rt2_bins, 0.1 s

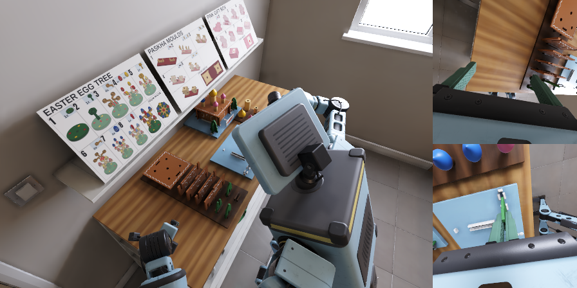R 394 -457 944, 0 2 -100, -100 -1 0, 5. L 463 343 1039, 26 -31 -91, 5 -94 34, 110. Base. Camera 154 500 1858, 36 -57 -74, -86 -51 -1

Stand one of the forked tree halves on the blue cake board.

0 128 128 128 128 128 128 242 128 128 128 128 128 128 0 128 128 128
